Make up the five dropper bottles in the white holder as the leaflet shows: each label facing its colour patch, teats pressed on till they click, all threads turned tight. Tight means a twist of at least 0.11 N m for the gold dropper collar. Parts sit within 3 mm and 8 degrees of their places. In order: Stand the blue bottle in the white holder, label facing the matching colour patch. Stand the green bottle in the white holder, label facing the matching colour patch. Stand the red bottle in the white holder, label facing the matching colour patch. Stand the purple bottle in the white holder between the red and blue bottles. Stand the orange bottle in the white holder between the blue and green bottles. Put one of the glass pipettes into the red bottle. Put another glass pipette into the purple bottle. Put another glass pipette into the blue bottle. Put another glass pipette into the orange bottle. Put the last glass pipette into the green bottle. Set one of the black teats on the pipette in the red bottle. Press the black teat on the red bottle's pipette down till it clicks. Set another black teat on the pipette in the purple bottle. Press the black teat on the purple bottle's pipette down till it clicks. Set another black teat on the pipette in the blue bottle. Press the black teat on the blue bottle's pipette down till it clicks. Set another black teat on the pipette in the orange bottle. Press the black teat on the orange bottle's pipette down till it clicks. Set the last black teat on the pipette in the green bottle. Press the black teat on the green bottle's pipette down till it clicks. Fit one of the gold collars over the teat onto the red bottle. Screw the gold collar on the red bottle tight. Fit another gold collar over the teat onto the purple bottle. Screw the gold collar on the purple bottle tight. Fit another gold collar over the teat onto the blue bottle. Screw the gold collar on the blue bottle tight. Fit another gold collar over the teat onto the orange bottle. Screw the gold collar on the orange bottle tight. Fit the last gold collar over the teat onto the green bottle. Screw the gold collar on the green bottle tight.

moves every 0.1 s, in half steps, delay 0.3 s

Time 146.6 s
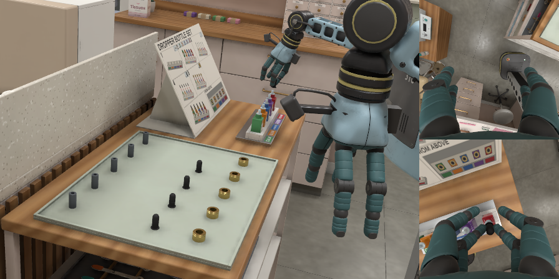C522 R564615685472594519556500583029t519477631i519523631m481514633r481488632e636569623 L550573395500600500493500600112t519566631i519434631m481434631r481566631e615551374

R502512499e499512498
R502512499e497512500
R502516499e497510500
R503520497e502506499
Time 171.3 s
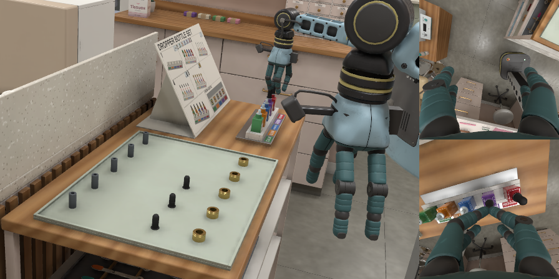C522 R567616666499600500550500586000t519493630i519507630m481523631r481477631e631565625 L550573395500600500493500600112t519566631i519434631m481434631r481566631e615551374

R500482506i500494501
R494474508t499500502i500493500
R487474509t500500499i500499499
R476484513t500501498
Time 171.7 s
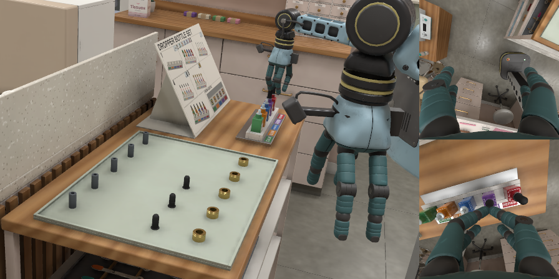C522 R567616667499600500551500586000t519493631i519507631m481523631r481477631e631564625 L550573395500600500493500600112t519566631i519434631m481434631r481566631e615551374

R469500516
R465518520
R467532521
R478540514e470508505
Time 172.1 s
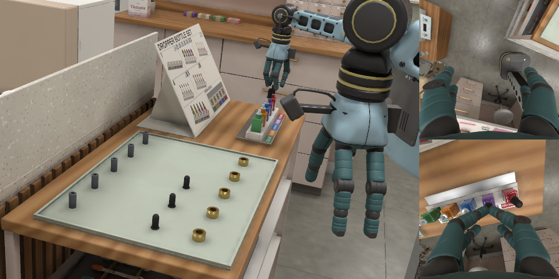C522 R565613668500600499551500586000t519492631i519507631m481523631r481477631e629563626 L550573395500600500493500600112t519566631i519434631m481434631r481566631e615551374

R488540508e486506502
R496528501e491504502
Re500500500
R502504499
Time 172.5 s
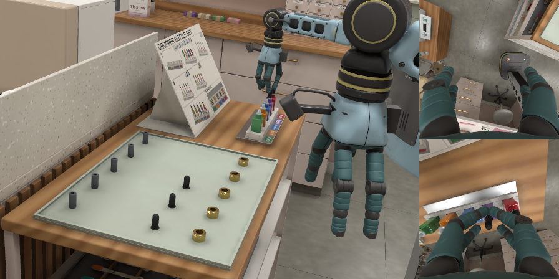C522 R559619672500600499551500586000t519493630i519507630m481523631r481477631e621563627 L550573395500600500493500600112t519566631i519434631m481434631r481566631e615551374

hold
hold
hold
Rt500485501i500510501m500490500r500511500
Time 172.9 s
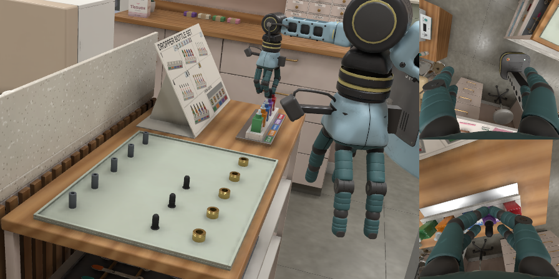C522 R559621672500600500551500586000t519493630i519507630m481523631r481477631e621563627 L550573395500600500493500600112t519566631i519434631m481434631r481566631e615551374

hold
Ri500511501r500509500
Ri500510500
Rm500497500
Rm500496499r500503499
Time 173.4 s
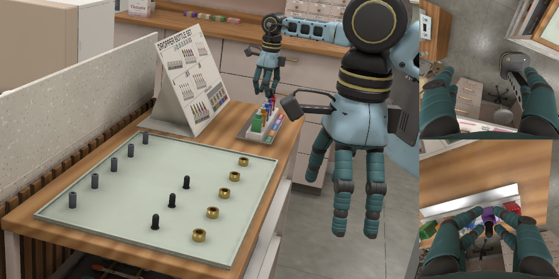C522 R559621672500600500551500586020t519479631i519516631m481515632r481486631e621563627 L550573395500600500493500600112t519566631i519434631m481434631r481566631e615551374

Rm500494498r500504499
Rm500493497r500506498
Rm500493497r500507498
Rm500493497r500508497
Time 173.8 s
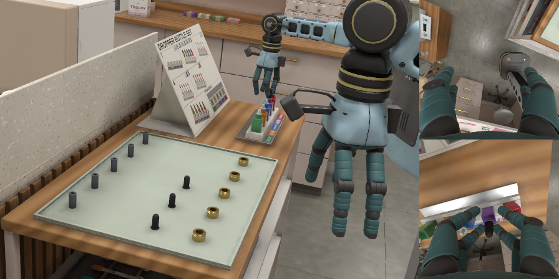C522 R559621672500600500551500586028t519478631i519522631m481513632r481486632e621563627 L550573395500600500493500600112t519566631i519434631m481434631r481566631e615551374

Rm500493497r500509497
hold
hold
R503488500
R503478500
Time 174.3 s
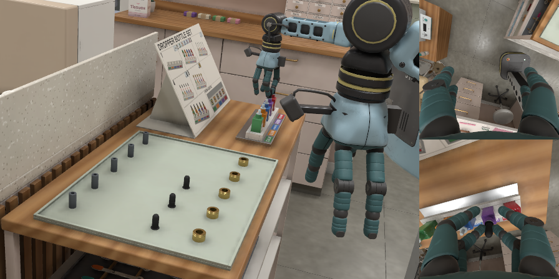C522 R559621672500600500551500586029t519478631i519523631m481513631r481487631e621563627 L550573395500600500493500600112t519566631i519434631m481434631r481566631e615551374

R503478500
hold
hold
R502496499
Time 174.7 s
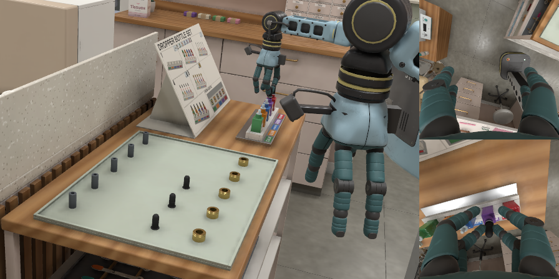C522 R559619672500600500551500586029t519478631i519523631m481513631r481487631e621563627 L550573395500600500493500600112t519566631i519434631m481434631r481566631e615551374

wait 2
R502510499
R503520500
R503520500
hold
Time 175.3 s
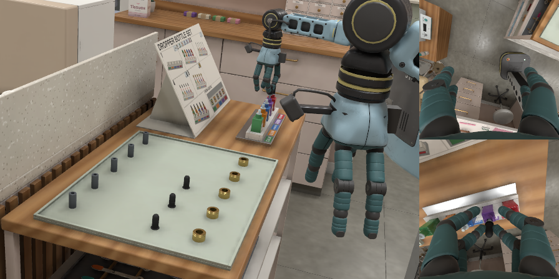C522 R559618672500600500551500586029t519478631i519523631m481513631r481487631e621563627 L550573395500600500493500600112t519566631i519434631m481434631r481566631e615551374

hold
hold
hold
Rm500509500r500491500
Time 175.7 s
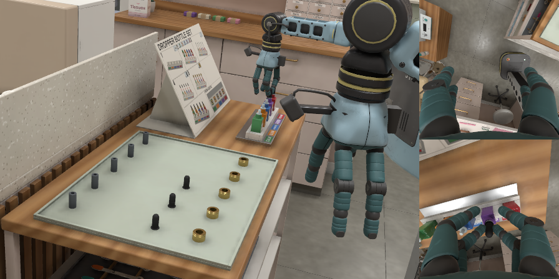C522 R559621672500600500551500586029t519478631i519523631m481513631r481487631e621563627 L550573395500600500493500600112t519566631i519434631m481434631r481566631e615551374

Rm500510499r500490499
Rr500491499
Rm500508500r500492500
Rm500503500r500497500
Rm500500501
